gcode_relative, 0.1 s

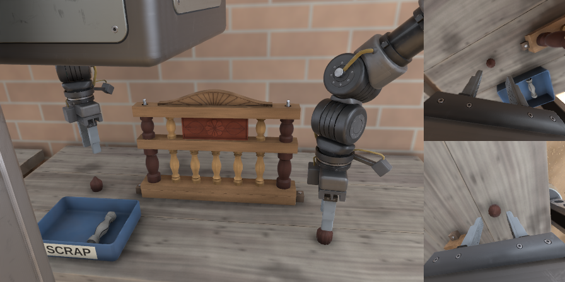R 391 -320 65, 0 0 -100, -100 1 0, 52. L 469 275 139, -1 -3 -100, -55 -83 3, 52. Camera -212 -256 495, 88 26 -41, 26 -96 -4

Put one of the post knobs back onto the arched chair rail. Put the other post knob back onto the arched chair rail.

T2 G91 G1 X0.3 Y3.3 Z-18.6 A0.4 B-0.1 C0.8 S51.8
